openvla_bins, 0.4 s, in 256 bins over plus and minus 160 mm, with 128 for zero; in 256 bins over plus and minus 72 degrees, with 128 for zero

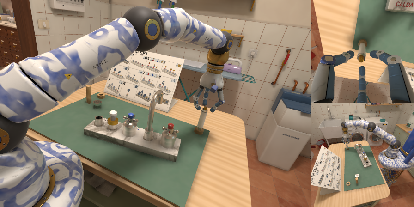R 208 10 711, -7 87 48, -74 -37 56, 45, tips 0 -31 147, 26 15 147, -27 16 147. Base. Camera 440, 13 -89 -44

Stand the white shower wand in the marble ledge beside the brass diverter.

125 165 148 128 128 128 82 128 128 128 128 128 128 128 128 128 128 128 128
